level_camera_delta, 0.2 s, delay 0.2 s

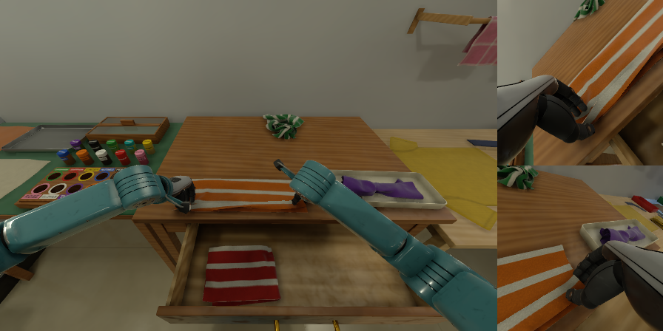R 161 461 353, -24 95 19, 85 11 52, 24, tips 15 27 124, 21 66 125, 4 66 125. L -187 465 338, 1 100 0, -11 0 -99, 26, tips 15 -26 124, 21 -67 125, 4 -68 125. Base. Head 0 42. Camera 1308, 0 67 74, 100 0 0

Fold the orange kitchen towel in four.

R500504500500500500497t500502500i500497500m500497500 L500504500500500500496t500496500i500503500m500502500 B500500500
